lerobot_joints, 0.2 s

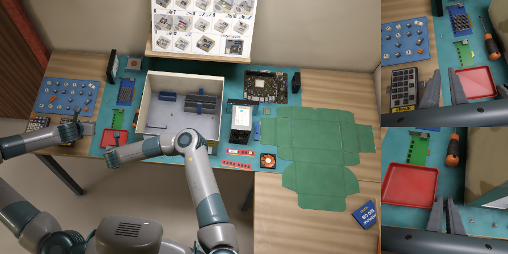R joints 86 -15 -116 84 -128 75 -67, 600 210 872, 57 0 -82, 0 -100 0, 8. L joints 104 64 -122 119 -130 54 -108, 643 378 979, 57 0 -82, 0 -100 0, 18. Torso joints 762. Base. Camera -39 -168 2401, 45 6 -89, 12 -99 -1
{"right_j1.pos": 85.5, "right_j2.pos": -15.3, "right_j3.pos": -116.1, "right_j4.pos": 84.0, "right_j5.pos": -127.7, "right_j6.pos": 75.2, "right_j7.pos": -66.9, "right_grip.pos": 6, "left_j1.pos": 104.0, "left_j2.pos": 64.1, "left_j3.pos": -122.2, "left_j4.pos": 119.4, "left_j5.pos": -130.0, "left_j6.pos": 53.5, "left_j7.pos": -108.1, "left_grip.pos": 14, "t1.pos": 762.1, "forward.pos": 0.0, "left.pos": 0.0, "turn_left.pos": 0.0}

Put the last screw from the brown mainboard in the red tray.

{"right_j1.pos": 85.1, "right_j2.pos": -15.3, "right_j3.pos": -116.2, "right_j4.pos": 83.6, "right_j5.pos": -128.1, "right_j6.pos": 75.0, "right_j7.pos": -67.0, "right_grip.pos": 0, "left_j1.pos": 104.0, "left_j2.pos": 64.1, "left_j3.pos": -122.2, "left_j4.pos": 119.4, "left_j5.pos": -130.0, "left_j6.pos": 53.5, "left_j7.pos": -108.2, "left_grip.pos": 14, "t1.pos": 761.9, "forward.pos": 0.0, "left.pos": 0.0, "turn_left.pos": 0.0}
